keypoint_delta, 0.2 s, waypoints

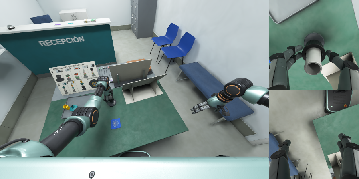R 446 546 253, 0 100 0, -100 0 0, 126, tips 0 -75 146, 12 74 147, -12 74 147. L -233 743 476, 0 100 -1, 31 1 95, 64, tips 0 41 145, 12 -40 146, -12 -40 146. Base. Head 0 52. Camera 834, 0 79 61, 100 0 0

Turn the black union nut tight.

R500500500500500500500500500 L500500499495500506504500495t500500500i500500500m500499500 B500500500
